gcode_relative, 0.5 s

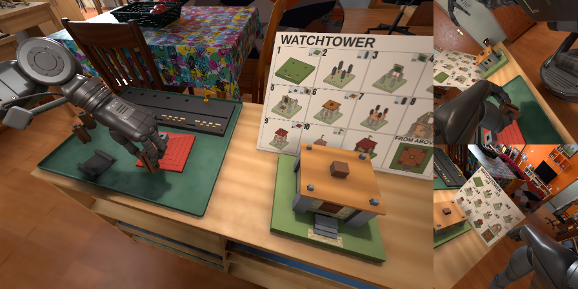R 429 -431 307, 0 0 -100, 98 22 0, 96, tips 15 -12 123, 21 106 124, 4 106 125, -13 107 122, -28 104 102. L 471 233 103, 0 0 -100, 9 100 0, 19, tips 15 -31 124, 23 -65 125, 6 -64 125, -10 -42 56, -22 -42 51. Base. Camera 251 16 418, 65 16 -75, 17 -98 -6

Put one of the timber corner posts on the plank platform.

T1 G91 G1 X0.0 Y-0.7 Z-0.3
T2 G91 G1 X21.5 Y-114.5 Z31.6 A0.0 B0.0 C-1.8 S4.4
